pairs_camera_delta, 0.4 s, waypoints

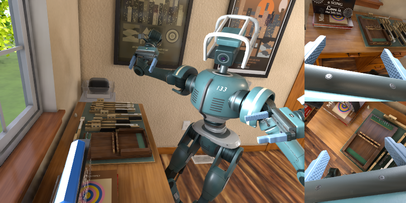R -60 -170 932, -35 88 -30, -88 -21 43, 110. L 337 87 600, -94 22 25, 13 -46 88, 110. Base. Camera 631, 11 -92 -39

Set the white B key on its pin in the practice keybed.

R: position x=-62 y=-26 z=+64 rotation rx=+3.1 ry=+23.8 rz=+4.3 | L: position x=+0 y=+0 z=+0 rotation rx=+0.0 ry=+0.0 rz=-0.1 | base forward=+0 left=+0 turn_left=+0.0
